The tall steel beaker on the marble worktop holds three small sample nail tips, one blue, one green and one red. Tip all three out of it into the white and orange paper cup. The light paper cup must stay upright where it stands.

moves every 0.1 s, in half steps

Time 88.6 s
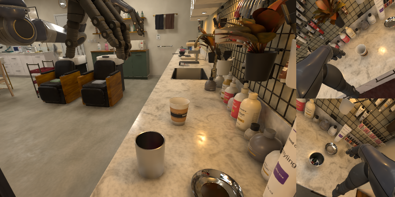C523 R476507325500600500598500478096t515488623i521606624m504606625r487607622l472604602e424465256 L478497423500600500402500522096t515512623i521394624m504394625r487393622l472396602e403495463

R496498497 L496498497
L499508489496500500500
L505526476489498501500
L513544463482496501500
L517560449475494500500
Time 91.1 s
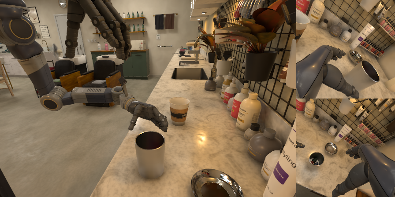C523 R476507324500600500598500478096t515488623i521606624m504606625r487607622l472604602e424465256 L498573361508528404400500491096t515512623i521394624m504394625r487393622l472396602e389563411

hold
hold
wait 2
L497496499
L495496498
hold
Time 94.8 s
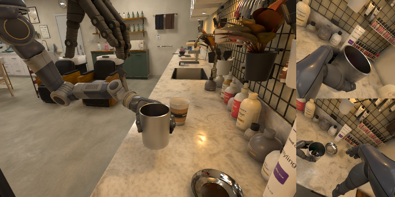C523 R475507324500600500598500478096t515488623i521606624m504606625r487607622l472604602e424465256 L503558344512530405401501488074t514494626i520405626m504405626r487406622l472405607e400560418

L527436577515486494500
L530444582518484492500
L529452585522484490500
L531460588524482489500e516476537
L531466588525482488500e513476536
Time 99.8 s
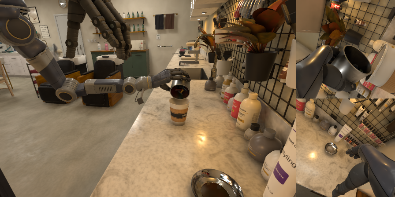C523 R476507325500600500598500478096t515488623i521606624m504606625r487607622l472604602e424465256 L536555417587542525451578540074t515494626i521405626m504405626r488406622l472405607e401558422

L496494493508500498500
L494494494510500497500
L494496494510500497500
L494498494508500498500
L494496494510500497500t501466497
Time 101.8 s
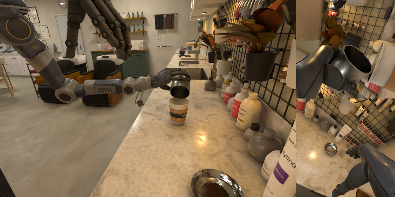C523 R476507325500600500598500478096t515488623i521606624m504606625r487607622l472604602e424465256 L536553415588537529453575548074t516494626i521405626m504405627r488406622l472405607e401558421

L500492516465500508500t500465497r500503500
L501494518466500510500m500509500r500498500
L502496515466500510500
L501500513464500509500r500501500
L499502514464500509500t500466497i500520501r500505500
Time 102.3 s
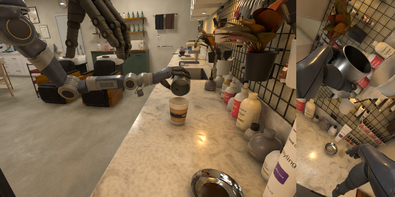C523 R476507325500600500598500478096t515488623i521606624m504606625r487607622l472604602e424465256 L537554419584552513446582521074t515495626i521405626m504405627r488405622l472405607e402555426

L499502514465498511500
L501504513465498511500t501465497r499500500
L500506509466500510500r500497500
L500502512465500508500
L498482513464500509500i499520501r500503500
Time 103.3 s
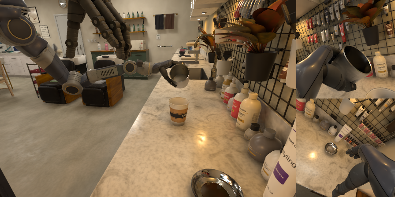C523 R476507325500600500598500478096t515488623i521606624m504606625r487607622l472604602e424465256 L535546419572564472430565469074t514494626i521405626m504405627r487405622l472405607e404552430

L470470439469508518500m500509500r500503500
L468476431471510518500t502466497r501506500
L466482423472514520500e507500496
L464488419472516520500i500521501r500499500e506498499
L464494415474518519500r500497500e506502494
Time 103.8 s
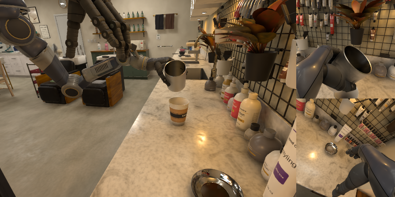C523 R476507325500600500598500478096t515488623i521606624m504606625r487607622l472604602e424465256 L526541399555564447417540462074t514494626i521405626m504405627r488406621l472405607e405554426

L463500410473518517500e503504489
L462504409473518517500t503466497i500520501r500503500e501506486
L461510407474520515500r500506501e499510482
L460516405474522515500e495514480
L461520407471520514500i499521501r500500501e493514476
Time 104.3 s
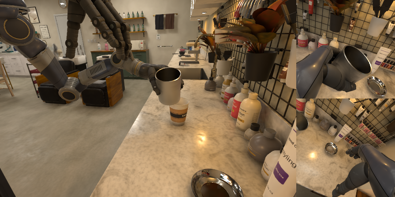C523 R476507325500600500598500478096t515488623i521606624m504606625r487607622l472604602e424465256 L515543373534554423406517471074t514494626i521405626m504405627r487406622l472405607e405557421

L461528407472520511500t504465497r500502500e489516472
L462536409475520509500r500504500e485516469
L464542412477518508500e485514469
L464552415481516506500r500502500e483514470
L466562423485514506500r500499500
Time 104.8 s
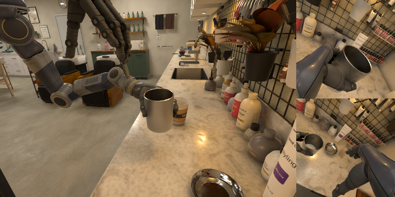C523 R476507324500600500598500478096t515488623i521606624m504606625r487607622l472604602e424465256 L505554348515536408401503485074t515494626i520405626m504405627r487406622l472405607e400562412

L469570433489510504500
L476576449494506501500r500502500
L481578462r500505500
L488568479
L492556491m500510500r501500500
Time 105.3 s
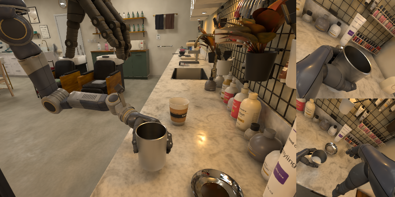C523 R476507324500600500598500478096t515488623i521606624m504606625r487607622l472604602e424465256 L500573335509531405400501491074t515494626i520405626m504405627r487406622l472405607e395564405

L495540498r500498500
L495528498
L498512501r500503500
Lt503466497i500521501m500509500r500505500
hold
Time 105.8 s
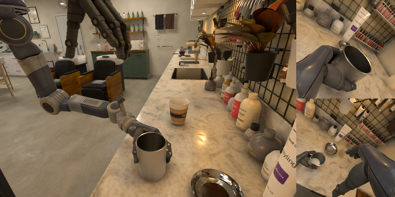C523 R476507324500600500598500478096t515488623i521606624m504606625r487607622l472604602e424465256 L499581334509531405400501491074t515494626i520405626m504405627r487405622l472405607e394565404

Lm500510500r500498500
L497498499t502474498i500516501m500507500
Lt501491500i500505501m500502500r500499500l500499500
Lt500501500i500499500m500499500
Lt500502500i500498500m500498500r500499500l500498499
Lt500503501m500497501r500497500l500497499
Lt500503500i500497500m500496500r500496500l500496498
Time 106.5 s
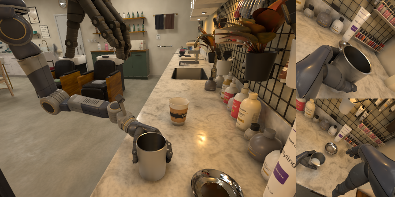C523 R475507324500600500598500478096t515488623i521606624m504606625r487607622l472604602e424465256 L499581334509531405400501491083t514499626i520401626m504401627r487403622l472402606e394565404

Lt501511498i500495499m500493499r500490500l500492496
Lt501513497i501493498m500494499
Lt501514496i501495498m500495499
Lt500506498i501494498
Lt500501500i501494498
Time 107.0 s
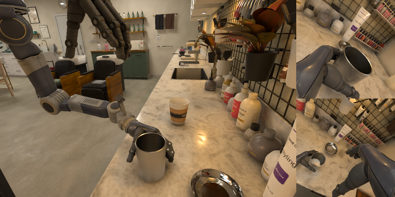C523 R476507324500600500598500478096t515488623i521606624m504606625r487607622l472604602e424465256 L499581334509531405400501491096t515514622i521396625m503394626r487394622l472396602e394565404

Li500496499
Li500501500
hold
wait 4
L497498504
L494490522
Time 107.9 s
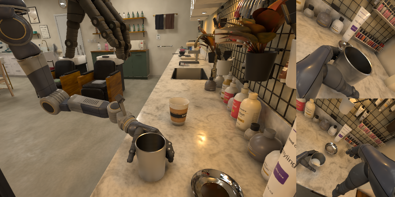C523 R475507324500600500598500478096t515488623i521606624m504606625r487607622l472604602e424465256 L499581334509531405400501491096t515512623i521394624m503394626r487394622l472396602e394565404

L493480545
L493468568e486500508
L489456582500502500500
L490446584
L490440577
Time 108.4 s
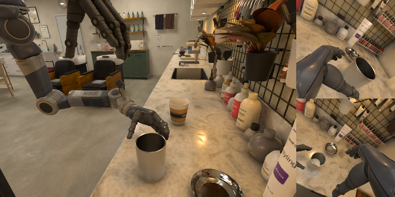C523 R475507324500600500598500478096t515488623i521606624m504606625r487607622l472604602e424465256 L498574351509531405400501491096t515512623i521394624m503394626r487394622l472396602e389565404

L492444559
L494454542
L496474521
hold
hold
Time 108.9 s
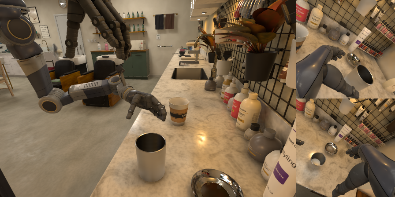C523 R475507325500600500598500478096t515488623i521606624m504606625r487607622l472604602e424465256 L497563363508531405400500491096t515512623i521394624m503394626r487394622l472396602e390565407

hold
hold
hold
L497498499
hold
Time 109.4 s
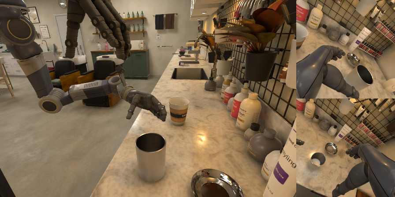C523 R475507324500600500598500478096t515488623i521606624m504606625r487607622l472604602e424465256 L497563363508531405400500491096t515512623i521394624m503394626r487394622l472396602e390565407

hold
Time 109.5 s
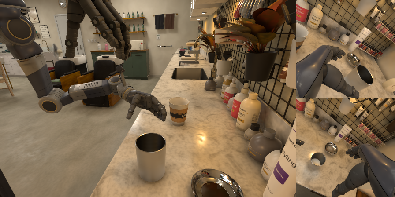C523 R475507325500600500598500478096t515488623i521606624m504606625r487607622l472604602e424465256 L497563363508531405400500491096t515512623i521394624m503394626r487394622l472396602e390565407

hold
hold
hold
hold
hold
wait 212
done
